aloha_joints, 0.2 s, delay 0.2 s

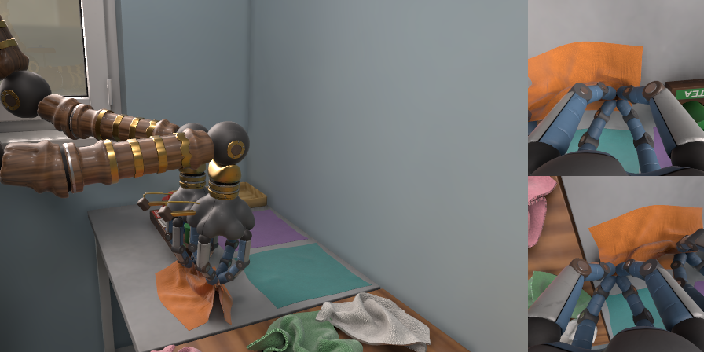R joints -7 -11 21 105 9 -97 -36, 432 -334 867, -2 9 -100, 92 40 1, 8, tips 0 -14 177, 13 -1 176, -1 13 176, -14 0 176. L joints -28 18 -27 69 11 -85 -12, 463 -187 830, -5 -3 -100, -43 90 -1, 9, tips 0 16 177, 14 1 177, -1 -13 177, -14 0 176. Torso joints 629. Base. Camera -47 -1023 1341, 63 72 -30, 76 -65 3
[-0.487, 0.309, -0.463, 1.202, 0.197, -1.481, -0.217, 0.05, 0.000, 0.016, 0.177, 0.014, 0.001, 0.177, -0.001, -0.013, 0.177, -0.014, 0.000, 0.176, -0.124, -0.198, 0.359, 1.830, 0.149, -1.685, -0.632, 0.04, 0.000, -0.014, 0.177, 0.013, -0.001, 0.176, -0.001, 0.013, 0.176, -0.014, 0.000, 0.176, 0.629, 0.000, 0.000, 0.000]

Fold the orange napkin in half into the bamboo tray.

[-0.487, 0.309, -0.463, 1.202, 0.197, -1.481, -0.217, 0.03, 0.000, 0.015, 0.177, 0.011, 0.000, 0.176, 0.000, -0.010, 0.176, -0.012, 0.000, 0.176, -0.124, -0.197, 0.360, 1.830, 0.149, -1.685, -0.632, 0.03, 0.000, -0.014, 0.177, 0.012, 0.000, 0.175, 0.000, 0.012, 0.176, -0.012, 0.000, 0.175, 0.629, 0.000, 0.000, 0.000]
